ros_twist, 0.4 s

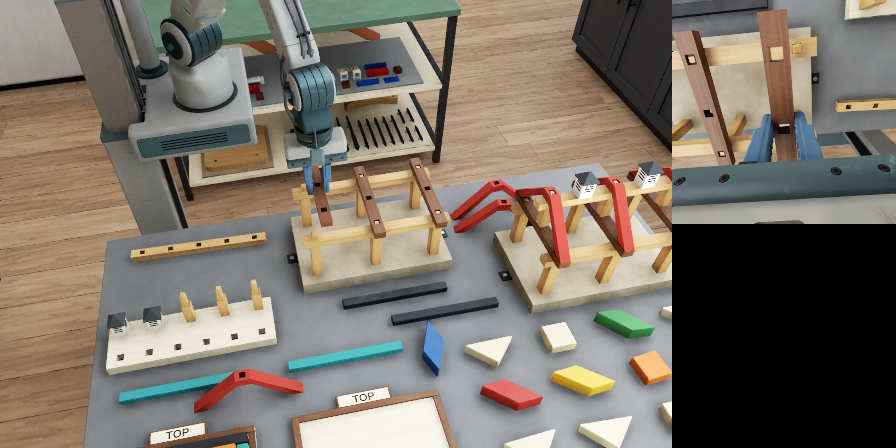R 271 -471 1057, -1 0 -100, -100 1 1, 21. Base. Camera 169 -1289 1816, 11 68 -73, 98 -20 -4

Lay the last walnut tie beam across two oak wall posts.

twist: {linear: {x: 0.000, y: 0.002, z: -0.002}, angular: {x: 0.00, y: 0.00, z: 0.00}}
gripper: {position: 0.000}
cmd_vel: {linear: {x: 0.000, y: 0.000}, angular: {z: 0.000}}
